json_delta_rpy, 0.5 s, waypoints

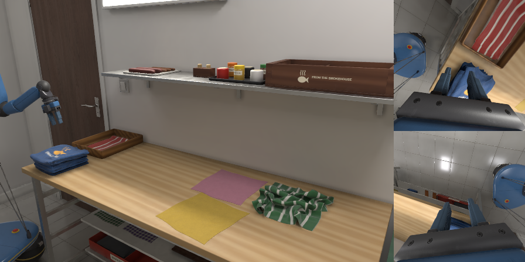R 457 -251 207, 25 -1 -97, -97 -1 -25, 41. L 454 254 203, 25 0 -97, 97 -1 25, 40. Base. Camera 1729 -1359 724, -23 93 -30, 97 23 -2

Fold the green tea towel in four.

{"right": {"position": {"x": 0.2, "y": 1.6, "z": 0.3}, "rotation": {"roll": -0.1, "pitch": 0.0, "yaw": 0.0}}, "left": {"position": {"x": 0.2, "y": 1.8, "z": -1.2}, "rotation": {"roll": -0.1, "pitch": 0.0, "yaw": 0.0}}, "base": {"forward": -14.9, "left": -46.4, "turn_left": 0.0}}
